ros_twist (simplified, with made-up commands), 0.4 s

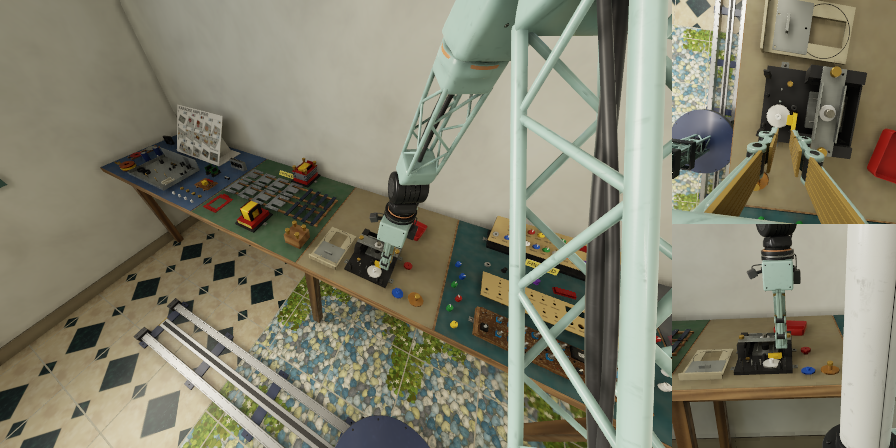R 562 313 90, 1 0 -100, 100 0 1, 24. Camera 50 248 782, 61 33 -72, 48 -88 0

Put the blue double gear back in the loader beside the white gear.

twist: {linear: {x: -0.115, y: -0.128, z: -0.007}, angular: {x: 0.00, y: 0.00, z: 0.00}}
gripper: {position: 0.024}
